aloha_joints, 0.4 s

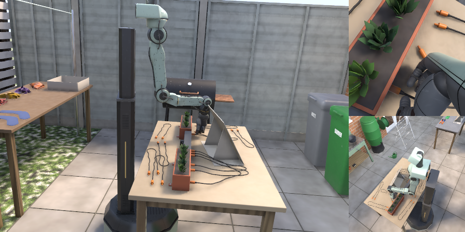R joints -7 1 87 2 -93 -64, 406 24 36, -27 -55 -79, 20 77 -60, 13, tips 22 34 129, 23 79 131, 8 53 90, -13 49 80. Torso joints 832. Base. Camera -34 -1981 803, 12 95 -30, 99 -11 5
[-0.125, 0.022, 1.510, 0.041, -1.629, -1.116, 0.11, 0.022, 0.034, 0.129, 0.023, 0.079, 0.131, 0.008, 0.053, 0.090, -0.013, 0.049, 0.080, 0.832, 0.000, 0.000, 0.000]

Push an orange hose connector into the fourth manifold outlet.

[-0.113, 0.025, 1.648, 0.152, -1.700, -1.026, 0.11, 0.022, 0.034, 0.129, 0.023, 0.078, 0.131, 0.008, 0.053, 0.090, -0.013, 0.049, 0.079, 0.831, 0.000, 0.000, 0.000]
